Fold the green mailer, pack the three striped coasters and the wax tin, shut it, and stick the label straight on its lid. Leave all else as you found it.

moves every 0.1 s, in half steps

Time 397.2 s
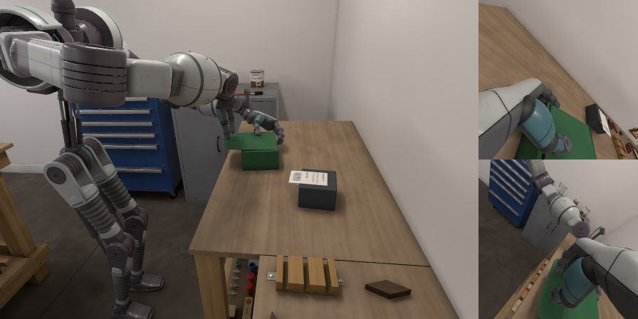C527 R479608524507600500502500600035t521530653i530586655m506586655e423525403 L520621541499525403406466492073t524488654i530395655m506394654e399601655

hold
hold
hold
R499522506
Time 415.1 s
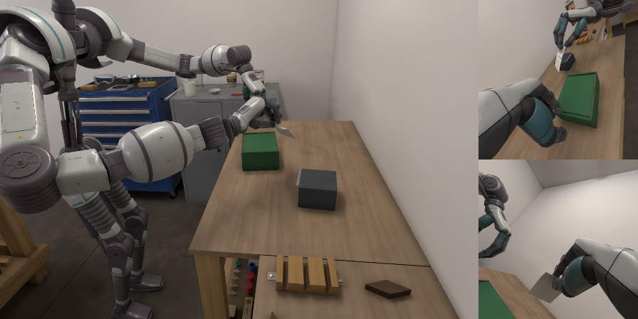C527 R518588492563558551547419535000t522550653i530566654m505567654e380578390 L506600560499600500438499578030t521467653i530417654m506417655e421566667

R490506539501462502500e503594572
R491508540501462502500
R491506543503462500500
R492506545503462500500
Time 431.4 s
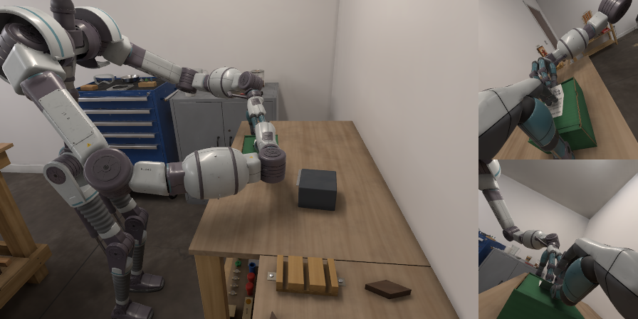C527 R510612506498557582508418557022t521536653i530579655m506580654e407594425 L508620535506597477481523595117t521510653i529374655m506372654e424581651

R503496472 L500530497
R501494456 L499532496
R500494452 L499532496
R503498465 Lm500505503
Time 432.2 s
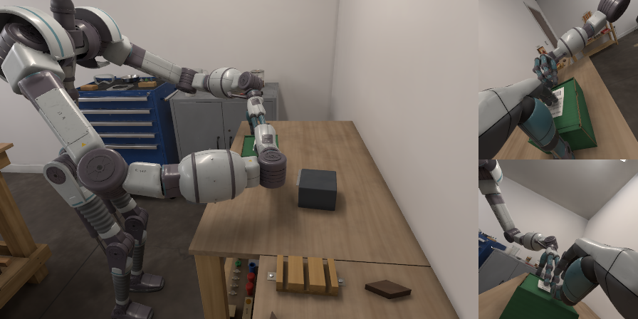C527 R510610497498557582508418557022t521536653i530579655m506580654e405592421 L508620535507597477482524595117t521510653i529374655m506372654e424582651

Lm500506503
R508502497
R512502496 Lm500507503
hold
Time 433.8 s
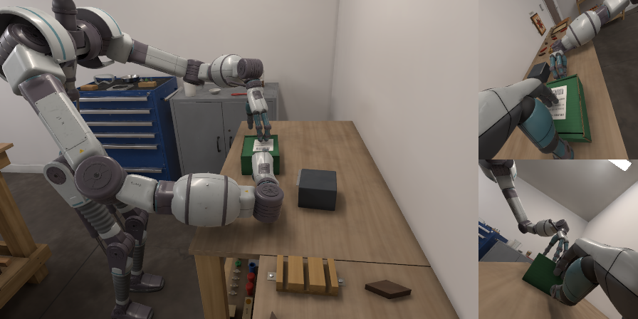C527 R509629483506557582504418557022t521536653i530579655m506580654e401597421 L507612535497600507466492594101t522501654i530381655m506378655e435570646

R499504508 L499496498511486504500t500490500i500510500m500511500
L499502498508486504500t499491500i500510500m500511500
L499506498505488503500t499493500i500511500m500511500
L500504497505488503500t499500500i500500499m500501500
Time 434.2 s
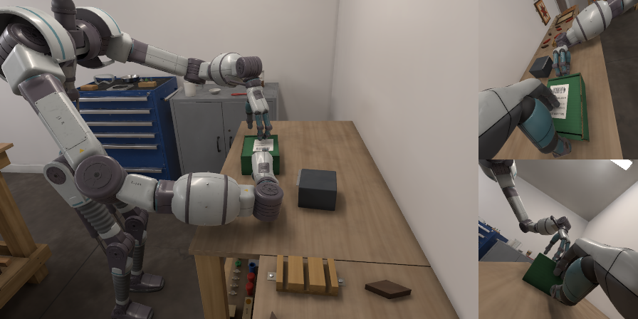C527 R508629484506557582504418557022t521536653i530579655m506580654e401597421 L506611535493599512458486589078t521491654i530393655m506392655e437569644

L500504497505488503500t500496500i500502500m500501500
L500504497505486503500t500501500i500501500m500502500
L502504499504486502500t500497499i500507500m500507500
L502506499504488502500t500495500i500509500m500510500
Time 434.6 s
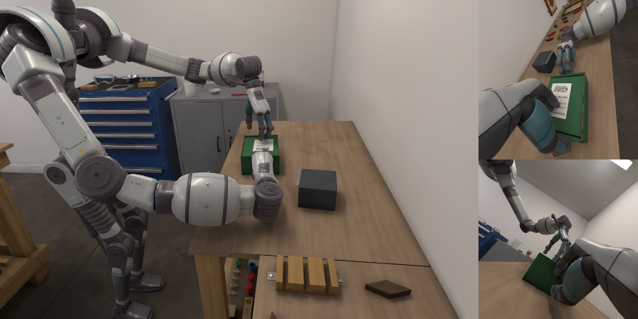C527 R508629484506557582504418557022t521536653i530579655m506580654e401596421 L506611534490598515449482584074t521489653i530396655m506395655e438568642

L502508499504488502500t500491500i500510500m500511500
L502512499504488502500t500489500i500505500m500506500e505494493
L499518498504492502500i500505500m500505500
L499522498503496500500t500501500i500502500m500502500
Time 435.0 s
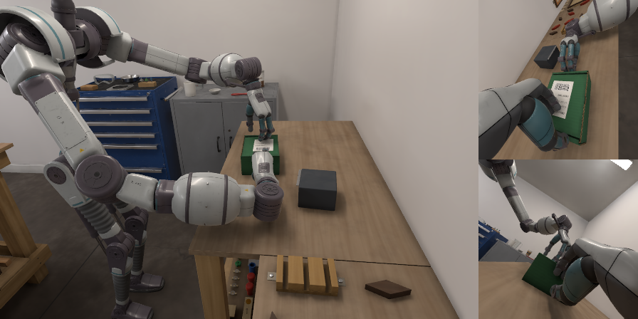C527 R508629484506557582504418557022t521536653i530579655m506580654e401596422 L507613534488598517444479580054t521479653i530404655m506404655e439568641

L499520498t500499499i500506499m500504499
Lt501493499i500508499m500505499
R501502502 Lt501489498i500509499m500505499
Lt501491499
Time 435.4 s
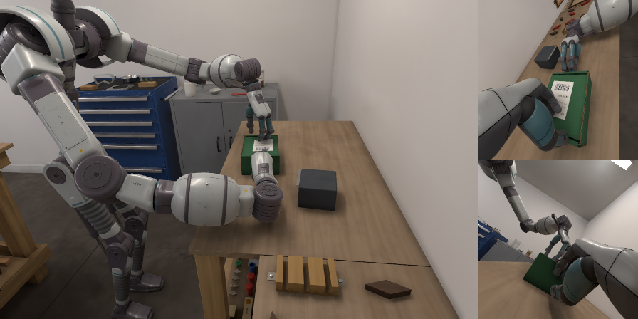C527 R508629484506557582504418557022t521536653i530579655m506580654e401596422 L507614533488598516443480580043t522474653i530412653m506409653e439568641

L498512504t499503500i500495501m500497501
Lt499506501i500491502
R498498501 Li500490502m500495502
R498498504 Li500490502m500495502
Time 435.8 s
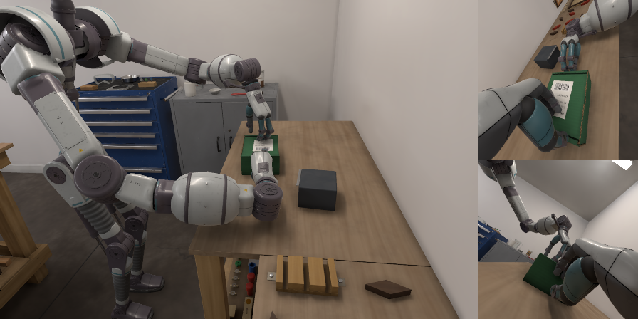C527 R508629485506557582504418557022t521536653i530579655m506580654e401596422 L506614534488598516443480580046t521477653i530412654m506408654e438568641

Li501489502
L500514500m500496502
Li501488501m500496502
Li500488501
L499514496i500487501m500496502
L498514481i500487501
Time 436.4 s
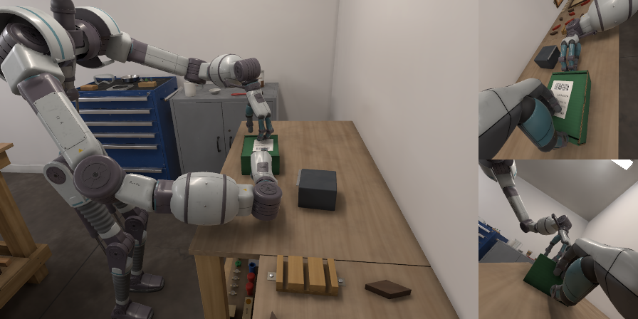C527 R507629485506557582504418557022t521536653i530579655m506580654e401597421 L506614534489598516443480580048t521477653i530409654m506408654e438568641

L497514464m500495502
L497512454i501487501
L495512453
L494514454
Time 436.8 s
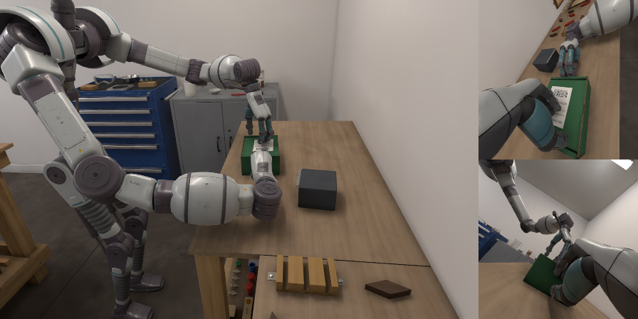C527 R507629485506557582504418557022t521536653i530579655m506580654e401597421 L506613526489598516443480580051t521477653i530405654m506407655e441569636

L494514454
L494514457i501492501
L494514454m500496500
L494514454
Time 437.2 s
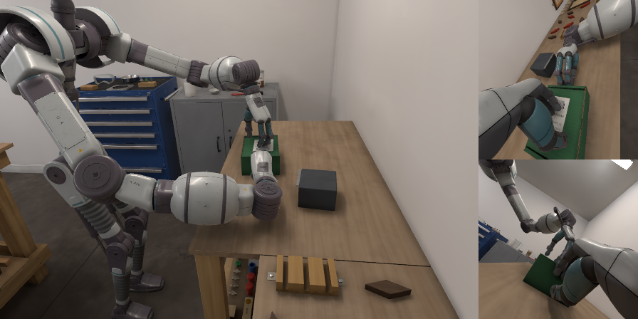C527 R508629485506557582504418557022t521536653i530579655m506579654e401597421 L505613519488598516443480580051t521477653i530405655m506406655e443570629

L494514457i501492501
Rm499500501 L497512474
L498512488m500499500
Li500493501
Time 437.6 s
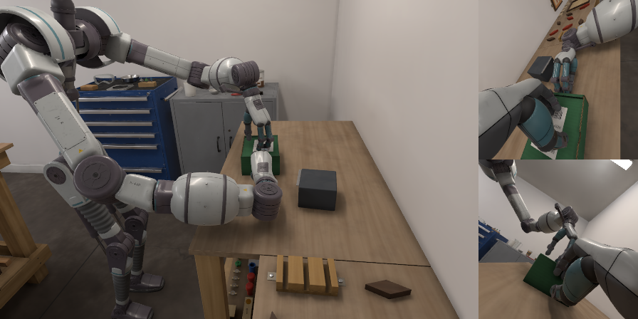C527 R508629485506557582504418557022t521536653i530579655m505579655e401597421 L504613512488598516443480580052t521477653i530406655m506405655e445570624

hold
R501500494m501500500 L499506498m500500501
R499492473 L500484500i501493501m500501500
R493480452t500498501i500502500m501502500 L501458504t500499500i501499500m500502500
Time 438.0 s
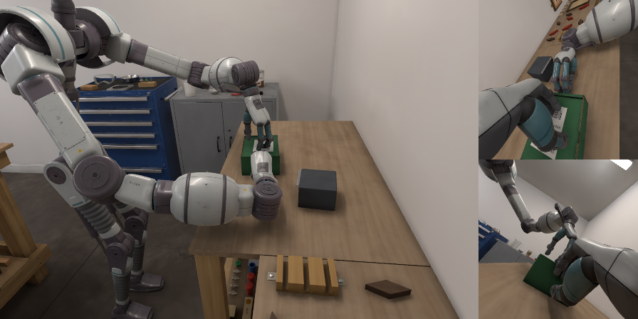C527 R507628483506557582504418557022t521536653i530579655m506579655e400596420 L504613512488598517443479580054t521477653i530401656m506404655e445570624

R479458445m500502500 L500440523i500505499m500501499
R466442451t500498500i500503500m500503500 L495440548t501496500i499509499m500502500
R455434456t500498500i500503500m500503500 L490456577t500499501i500502500m500502500
R453428461t500499500i500501500m500501500 L491466594t500497500i500503500m500505500e475480578
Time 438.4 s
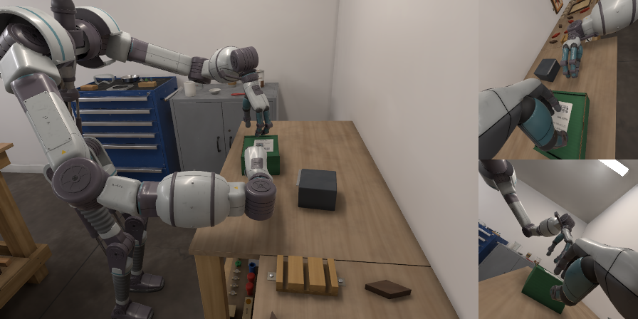C527 R503619473506557582504418557026t521534653i530582655m506582655e393592410 L504602518488598517444479580048t522475653i530407655m506406655e445565632

R452428462t500496500i500504500m500504500 L493474603t500497500i500505500m500505500e470480585
R453428461t500498500i500501500m500501500 L493474603t500498499i500504499m500501499e466480583
R452430459t500495500i500504500m500505500 L493472600t500494499i500505499m500501499
R457432462i500504500 L493472600t500499500i500503500m500503500
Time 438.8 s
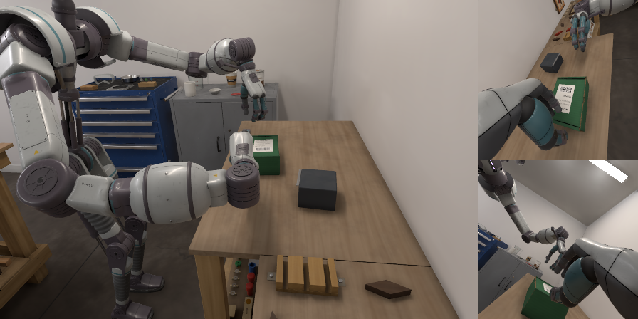C527 R492601464506558581504418558033t521531653i530585655m506585655e382587398 L502595542488598517444480580041t522472653i530412654m506410654e438561649

R473462478 L491474601t500498501i500503501
R491488492 L492478593t500498501i500503501m500504501
L498488558t500497500i500503500m500504500
Lt500497499i500504499m500502499
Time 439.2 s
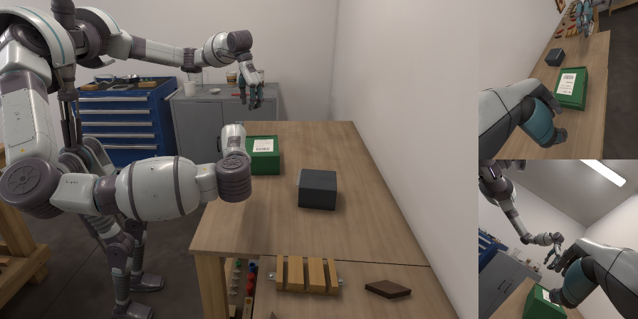C527 R488596461506557582504418557039t521528653i530588655m506588655e379585394 L500590560488598517443480580034t522469653i530415655m506415655e430558662

L500502497t500493498i500506498m500503499
R500504497 Lt500499500i500501500m500501500
Lt500497500i500502500m500501500
Lt500494499i500504499m500502499
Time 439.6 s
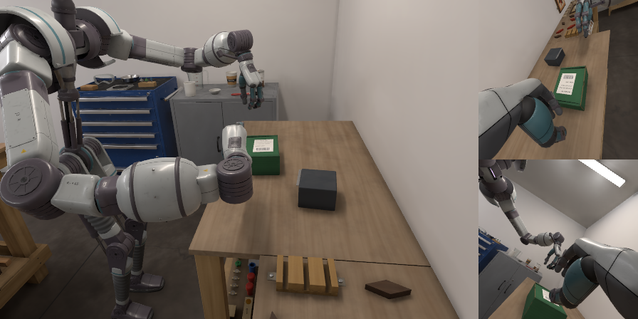C527 R488596461506557582504418557039t521528653i530588655m506588655e379585394 L500590560488598517444479580028t522466653i530419654m506417654e430558662

R498502504 L501502504t500502500i500498500m500500501
Lt500503501m500500501
Lm500499501
R499502498
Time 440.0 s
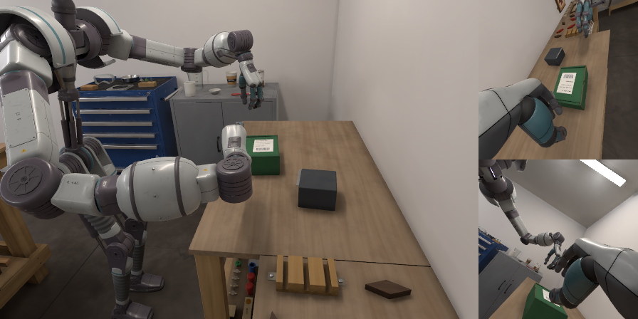C527 R488596461506557582504418557039t521528653i530588655m506588655e379585394 L500590560488598517444479580029t522467653i530417654m506417655e430558662

Lt500501500
hold
L500500500
hold
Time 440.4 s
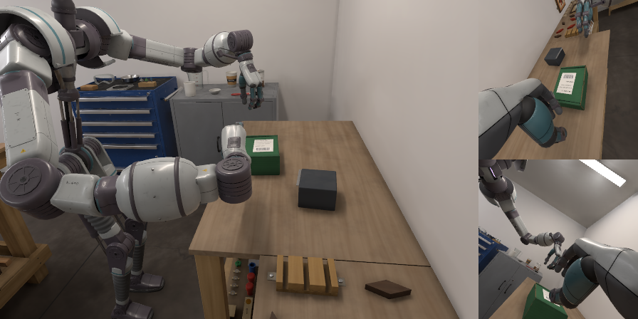C527 R488596461506557582504418557039t521528653i530588655m506588655e378585394 L500590560488598517444479580030t522467653i530417654m506417655e430558662

hold
hold
hold
hold
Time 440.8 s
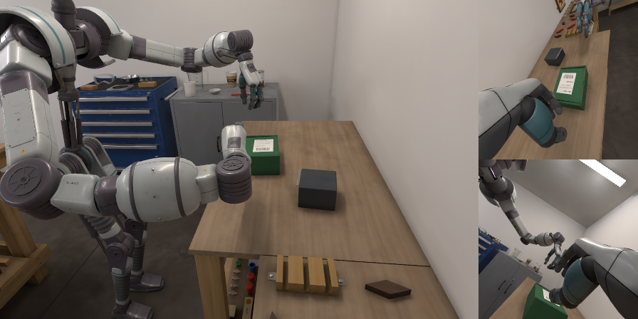C527 R488596461506557582504418557039t521528653i530588655m506588655e378585394 L500590560488598517444479580030t521467653i530417654m506417655e430558662

done
